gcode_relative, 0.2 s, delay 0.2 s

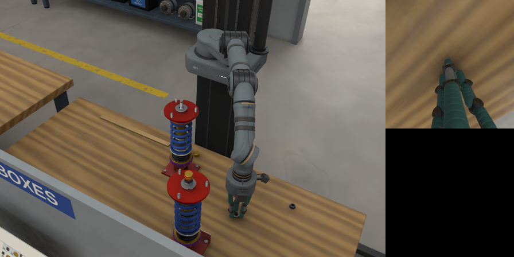R 562 385 19, 0 1 -100, -3 -100 -1, 25. Base. Camera 1411 663 1159, -67 -37 -65, -50 87 2

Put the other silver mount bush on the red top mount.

G91 G1 X-1.3 Y-8.1 Z26.9 A0.0 B0.0 C0.0 S21.0
